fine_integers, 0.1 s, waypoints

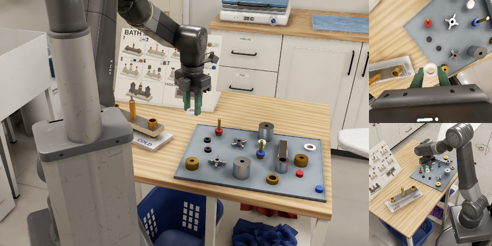R 291 -402 163, 0 0 -100, -94 -35 0, 34. Base. Camera -660 67 737, 78 -36 -51, -42 -91 0
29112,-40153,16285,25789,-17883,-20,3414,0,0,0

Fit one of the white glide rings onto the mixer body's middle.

33636,-37202,17324,26100,-17432,-33,2425,1,-18,0
